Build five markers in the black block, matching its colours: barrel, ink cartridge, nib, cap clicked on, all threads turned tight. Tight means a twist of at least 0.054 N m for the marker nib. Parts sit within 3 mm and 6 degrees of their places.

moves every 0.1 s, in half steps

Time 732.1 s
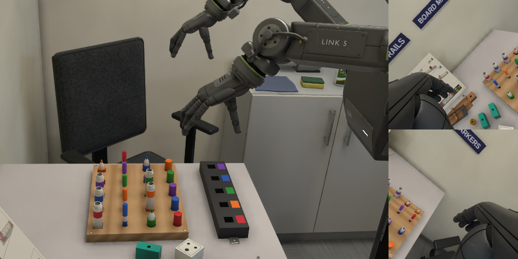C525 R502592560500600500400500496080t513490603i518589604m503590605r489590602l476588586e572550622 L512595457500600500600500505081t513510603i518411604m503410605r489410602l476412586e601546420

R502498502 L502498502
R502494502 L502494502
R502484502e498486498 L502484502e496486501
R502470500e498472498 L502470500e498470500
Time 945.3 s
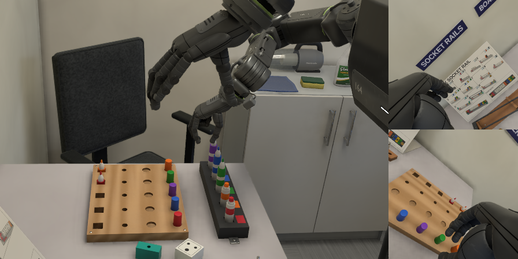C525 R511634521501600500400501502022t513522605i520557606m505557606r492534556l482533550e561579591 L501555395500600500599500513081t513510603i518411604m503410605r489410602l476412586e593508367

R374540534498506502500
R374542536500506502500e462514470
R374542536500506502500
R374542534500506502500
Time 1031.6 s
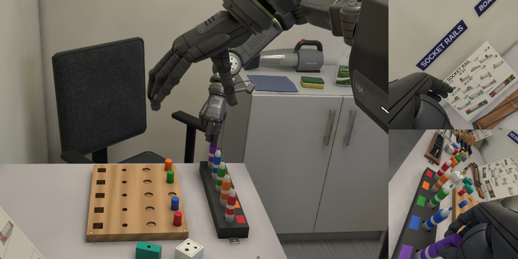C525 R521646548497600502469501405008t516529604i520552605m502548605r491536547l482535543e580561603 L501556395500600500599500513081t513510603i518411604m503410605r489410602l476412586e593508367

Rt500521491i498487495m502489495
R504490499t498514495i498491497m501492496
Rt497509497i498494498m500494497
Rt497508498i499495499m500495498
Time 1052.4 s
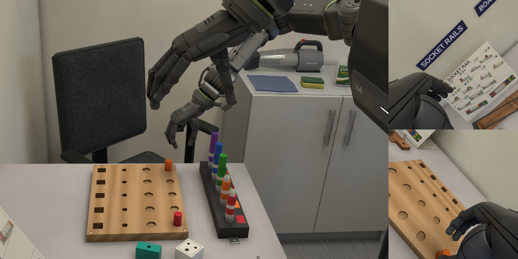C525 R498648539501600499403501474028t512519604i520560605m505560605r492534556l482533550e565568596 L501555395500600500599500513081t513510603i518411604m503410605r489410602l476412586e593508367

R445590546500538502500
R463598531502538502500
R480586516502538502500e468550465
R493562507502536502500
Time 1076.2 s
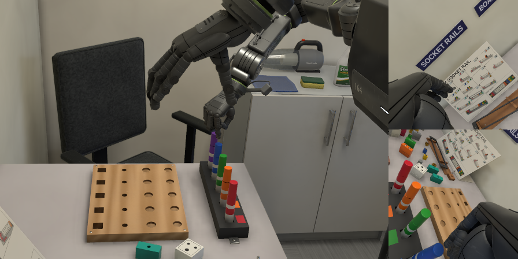C525 R523636533500600500426500433000t517537568i514541605m505536563r492534556l481533550e581560603 L501555395500600500599500513081t513510603i518411604m503410605r489410602l476412586e593508367

Rt500500501i500502500
Rt499498514i499515503m500501509
Rt498484532i501531504m499509527
R502500500t496465535i503541501m499533540l501500500
Rt496456521i504533498m500550532
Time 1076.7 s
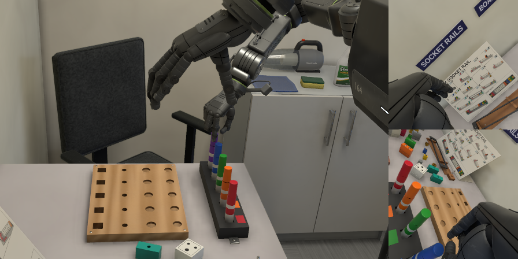C525 R523636533500600500426500433018t515524598i515566609m504545590r492534556l481533550e581560603 L501555395500600500599500513081t513510603i518411604m503410605r489410602l476412586e593508367

Rt498467506i505523496m501540516
Rt499483499m502525502
Rt500493499m501510500
Rt500497499m500505499
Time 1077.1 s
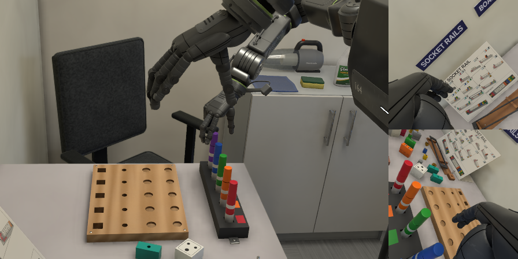C525 R523636533500600500426500433080t513491604i520588605m505588606r492534556l482533550e581560603 L501555395500600500599500513081t513510603i518411604m503410605r489410602l476412586e593508367

Rm500502500
R502500500500492500500t500505501i500494501m500494500
R502504500500478500500t500511501i500488501m500488500
R504508499500464500500t500516501i500488500
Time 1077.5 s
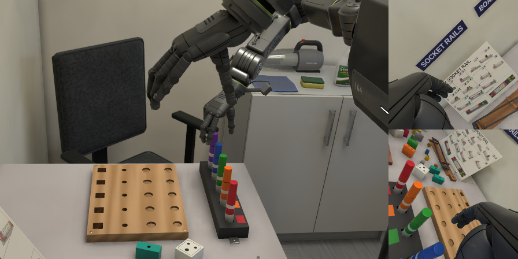C525 R523636533500600500427500431080t513492604i520585605m505586606r492534556l482533550e580560603 L501555395500600500599500513081t513510603i518411604m503410605r489410602l476412586e593508367

R504514499500456500500i500490500m500489500
R504520499500454500500t499512500i500489500m500488500
R504526499500454500500t499513500i500488500m500488500
R504530499500454500500t500512500i500489500m500488500
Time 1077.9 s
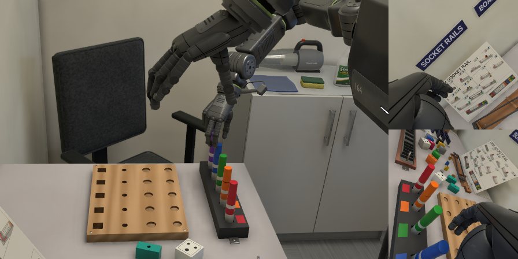C525 R523640533500600500449500414045t512511605i520568606m505569605r492534556l482533550e578562602 L501555395500600500599500513081t513510603i518411604m503410605r489410602l476412586e593508367

R504528499500454500500t500502500i500500499m500499500e466508490
R504522499500454502500t501506499i500498499m500497499r500500499l500500499
R502514500500454502500t500502500i500497500m500496500r500500499l501500500
R502508500500462500500i500497500m500497499
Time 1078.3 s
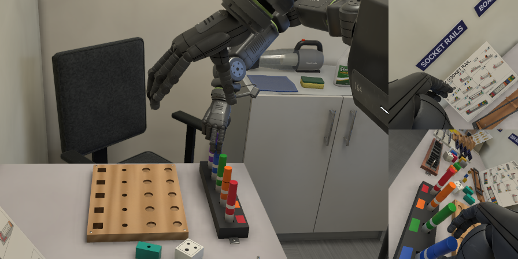C525 R524644533500600500474500403032t513518604i520563605m505563605r492534555l482533550e573563600 L501555395500600500599500513081t513510603i518411604m503410605r489410602l476412586e593508367

Ri500500501m500499500r500500501
Rt500501500i500499500m500499500
Rt500506499i500497500m500497500r500500499l500500499
Rt500505500i500495500m500496500r499500500l499500500
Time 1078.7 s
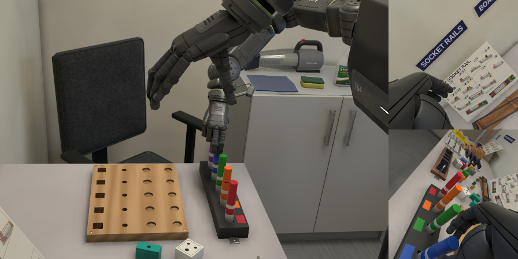C525 R524645533501600500484500401030t513519605i520562605m505561605r492534556l483533550e571563600 L501555395500600500599500513081t513510603i518411604m503410605r489410602l476412586e593508367

Rt500504500i500491500m500491500r500500501
Rt500503500i500495500m500493500r500500501
Rt500503500i500494500l501500500
Rt500503500i500496500m500496500
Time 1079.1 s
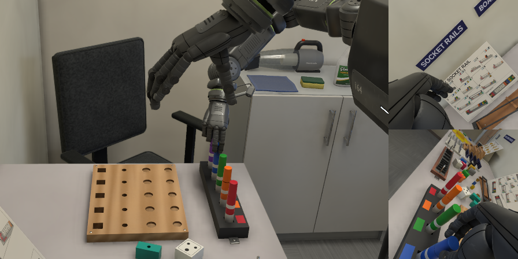C525 R524645533500600500484500401016t513524604i520554605m505553605r492534556l482533550e571563600 L501555395500600500599500513081t513510603i518411604m503410605r489410602l476412586e593508367

Rt500503500
Rt500502499i500499499m500500499
Rt500507498i500497499m500499499r500500498l500500499
Rt501511496i499495498m500496498l500500498
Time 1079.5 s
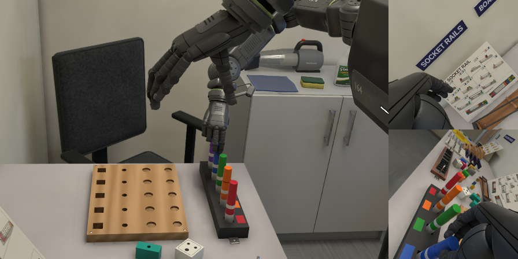C525 R524645533500600500484500401014t513525604i520552605m505552605r492534556l482533550e571563600 L501555395500600500599500513081t513510603i518411604m503410605r489410602l476412586e593508367

Rt501511497r500500497
R502496500i499494498m500494498l501500498
R502492500r500500498l501501498
R502492500r500500498
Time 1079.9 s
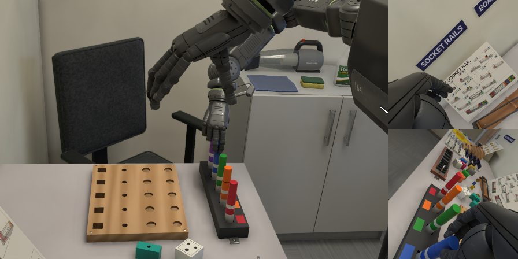C525 R524644533500600500484500401012t513527604i520551605m505551605r492534553l483533547e572563600 L501555395500600500599500513081t513510603i518411604m503410605r489410602l476412586e593508367

R502494500r500500498l500500498
hold
Rr500500498l500500498
hold
hold
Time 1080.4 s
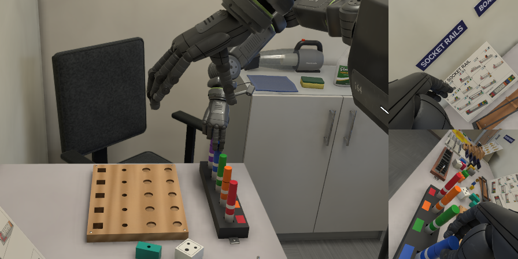C525 R523644533500600500484500401012t513526604i520551605m505551605r492534550l482533545e572563600 L501555395500600500599500513081t513510603i518411604m503410605r489410602l476412586e593508367

R504502499500510502500t501513496i499494498m500494498r500501498l500501499
R504506499500524502500i498493498l500501499
R504506499500544500500t502514496m500493497
R502502500500562500500r500501499l500501499
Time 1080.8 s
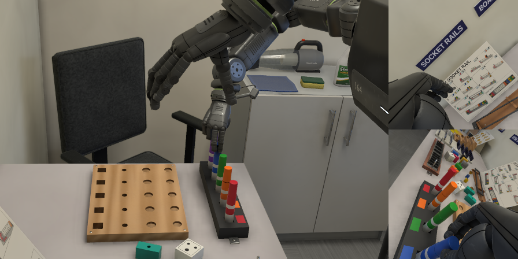C525 R524645533500600500472500404012t512527604i520551605m506551605r492534548l482534544e573563601 L501555395500600500599500513081t513510603i518411604m503410605r489410602l476412586e593508367

R502500502500576500500i499493498
R504500499500584500500
R504500499498590500500t506514495r499501499
R502500498498602500500t508515495i499496498m499491496
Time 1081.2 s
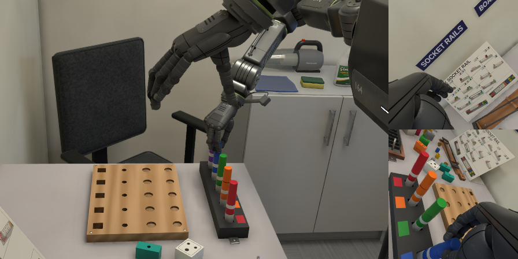C525 R524645533502600501428502431011t510527604i520548604m506553605r491536547l482535543e577563602 L501555395500600500599500513081t513510603i518411604m503410605r489410602l476412586e593508367

R498498498498614502500
R496496499499614504500
R496496499499600506500t501509498i500498500
R498496502501582504500t498498501i500499500m499497499e456528481
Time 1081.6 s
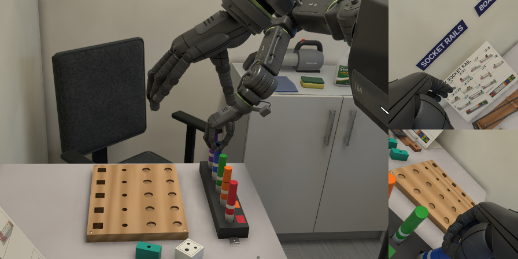C525 R524645532501600500402501480000t517536601i519546603m506551604r491536547l482535543e574567600 L501556395500600500599500513081t513510603i518411604m503410605r489410602l476412586e593508367

R501498504500564502500t497492502i500499500m500502501
R503498504500548500500t497492502i500501500m500504501
R505500503500534500500t497492501i500503500m501505500
R502500502502520500500t498495501i500504500m501504500
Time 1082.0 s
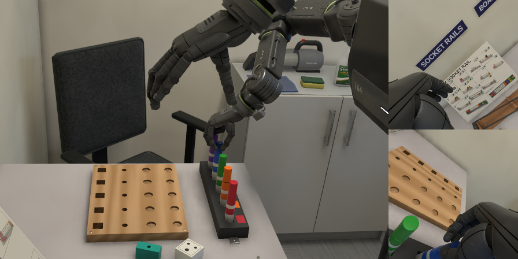C525 R524644533500600499401500513009t515529603i519547604m506554605r491536547l482535543e568570597 L501555395500600500599500513081t513510603i518411604m503410605r489410602l476412586e593508367

Rt499495500i500505500m500505500
Rt499493500i500509501m500505500r500500503l501498502
Rt499494500i501509501m499503500r500499503l501498503
Rt499495501i501507501r500498506l500499505
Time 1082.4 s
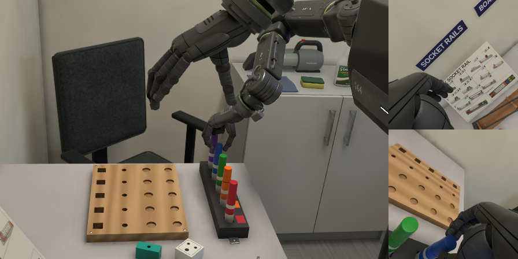C525 R524645533500600500401500517023t514522604i519555604m506559605r491535549l482534545e567571597 L501555395500600500599500513081t513510603i518411604m503410605r489410602l476412586e593508367

Rr500500503l500499503
Ri500502501r500500503
Rl500500501
Rr500500502l501500501
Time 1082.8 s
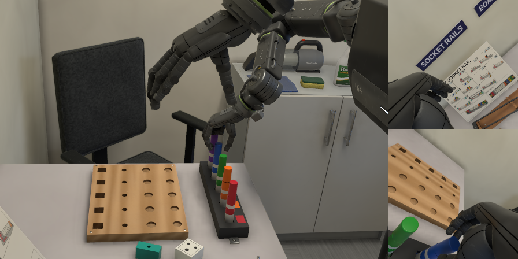C525 R524645533500600500401500516028t513519605i520560605m505559605r491535553l482533548e567571597 L501555395500600500599500513081t513510603i518411604m503410605r489410602l476412586e593508367

Rl501500501
Rl501500501
Rl500500501
Rr500499501l500500501
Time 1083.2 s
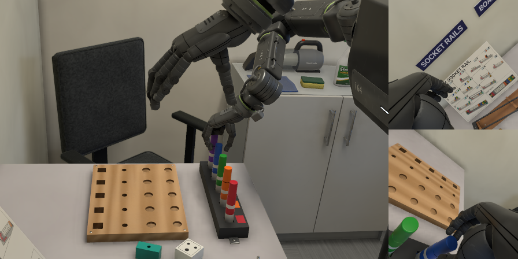C525 R524645533500600500401500516028t513519605i520560605m505559605r491535554l482533549e567571597 L501555395500600500599500513081t513510603i518411604m503410605r489410602l476412586e593508367

R504498497500490500500
R503496493500474500500
R504492487500462500500
R505486481500458500500
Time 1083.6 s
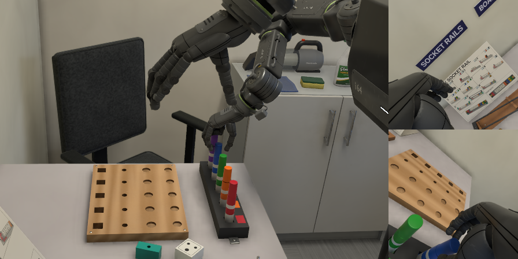C525 R524644532500600500400500505028t513519605i520560605m505559605r491534555l482533550e568570598 L501555395500600500599500513081t513510603i518411604m503410605r489410602l476412586e593508367

R505480473498458500500
R506476464498458502500
R508476454498456500500
R509476448500456500500
